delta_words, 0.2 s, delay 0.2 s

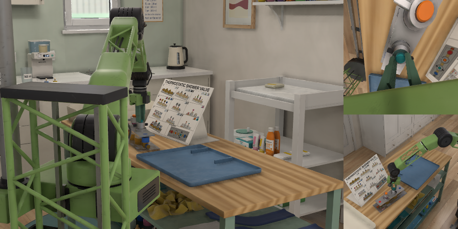R -149 516 2348, 1 100 0, 52 0 85, 22. Base. Camera 628, 0 20 98, 100 0 0

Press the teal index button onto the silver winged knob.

R down 7 tipaway 0 close 9 B500500500
